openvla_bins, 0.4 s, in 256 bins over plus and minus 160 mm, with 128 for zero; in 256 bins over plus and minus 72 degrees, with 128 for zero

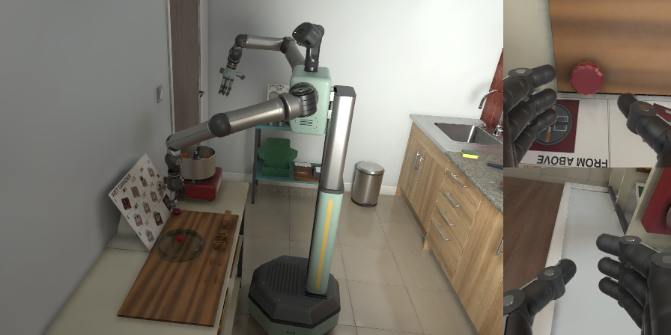R -167 -454 2228, -32 87 37, 12 42 -90, 19, tips 0 -19 145, 23 17 147, 0 18 147, -23 17 146. L -361 166 1794, -4 87 49, -17 47 -86, 55, tips 0 37 145, 23 -36 146, 0 -35 146, -23 -36 147. Base. Camera 1016, 5 -90 -43

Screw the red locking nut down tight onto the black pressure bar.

128 128 128 128 128 128 39 128 128 128 128 128 128 128 128 128 128 128 128 125 156 143 128 128 128 101 128 123 128 128 130 128 128 130 128 128 131 128 128 128 128
